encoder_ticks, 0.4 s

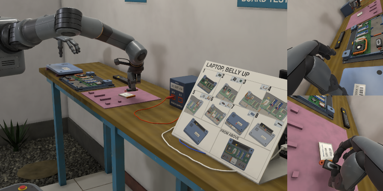R joints 74 100 -90 103 134 -44 -57, 520 -397 49, 1 -1 -100, 58 81 0, 5, tips 17 30 108, 25 59 109, 6 44 65, -13 41 58. L joints 30 70 -14 91 115 -71 -53, 590 319 124, 11 -24 -97, -38 89 -26, 96, tips 17 13 122, 29 -106 123, 6 -107 125, -18 -107 121. Torso joints 568. Base. Camera -518 -1682 490, 63 73 -27, 76 -65 0
2885,3191,1029,3224,3571,1550,1394,5,17,30,108,25,59,109,6,44,65,-13,41,58,2390,2850,1884,3085,3360,1236,1443,96,17,13,122,29,-106,123,6,-107,125,-18,-107,121,568,0,0,2048

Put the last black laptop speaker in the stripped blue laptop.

2903,3260,1009,3470,3216,1704,1909,0,18,37,105,25,53,106,6,45,63,-13,41,58,2390,2849,1884,3085,3360,1236,1444,96,17,13,122,29,-106,123,6,-107,125,-18,-107,121,568,0,0,2048
